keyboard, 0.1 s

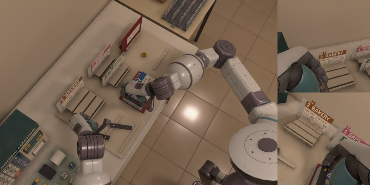R 87 1316 561, 0 100 0, -86 0 51, 81, tips 21 7 153, 30 109 154, 5 107 154. L -101 1178 387, 30 89 35, 85 -9 -52, 16, tips 21 -40 153, 30 -76 154, 6 -76 154. Base. Camera 1386, 8 91 41, 100 -9 0

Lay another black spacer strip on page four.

R> r3 e1 x15
